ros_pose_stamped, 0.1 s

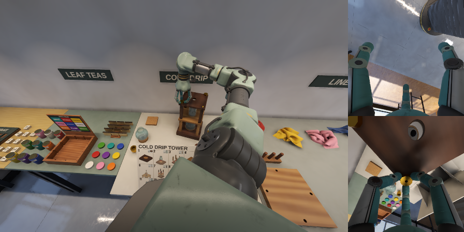R 360 -611 337, 0 0 -100, -64 77 0, 24, tips 0 -20 147, 17 10 147, -18 10 147. L 95 538 451, 0 0 -100, 0 -100 0, 142, tips 0 82 147, 71 -41 147, -71 -41 147. Base. Head -57 43. Camera 70 -70 778, 40 -61 -69, -84 -55 0
right_pose: {position: {x: 0.3603, y: -0.6113, z: 0.3367}, orientation: {x: 0.342, y: -0.940, z: 0.000, w: 0.002}}
right_gripper: {position: 0.0241}
right_thumb: {thumb_x: 0.0000, thumb_y: -0.0198, thumb_z: 0.1470}
right_index: {index_x: 0.0170, index_y: 0.0101, index_z: 0.1469}
right_middle: {middle_x: -0.0181, middle_y: 0.0098, middle_z: 0.1470}
left_pose: {position: {x: 0.0948, y: 0.5381, z: 0.4507}, orientation: {x: -1.000, y: 0.000, z: 0.002, w: 0.001}}
left_gripper: {position: 0.1421}
left_thumb: {thumb_x: 0.0000, thumb_y: 0.0820, thumb_z: 0.1466}
left_index: {index_x: 0.0711, index_y: -0.0411, index_z: 0.1465}
left_middle: {middle_x: -0.0711, middle_y: -0.0410, middle_z: 0.1465}
base: {forward: 0.0000, left: 0.0000, turn_left: 0.000}
head: {pan: -0.991, tilt: 0.755}

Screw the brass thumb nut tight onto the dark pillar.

right_pose: {position: {x: 0.3601, y: -0.6110, z: 0.3372}, orientation: {x: 0.419, y: -0.908, z: -0.001, w: 0.002}}
right_gripper: {position: 0.0079}
right_thumb: {thumb_x: 0.0000, thumb_y: -0.0118, thumb_z: 0.1430}
right_index: {index_x: 0.0080, index_y: 0.0041, index_z: 0.1419}
right_middle: {middle_x: -0.0071, middle_y: 0.0048, middle_z: 0.1420}
left_pose: {position: {x: 0.0948, y: 0.5380, z: 0.4507}, orientation: {x: -1.000, y: 0.000, z: 0.002, w: 0.001}}
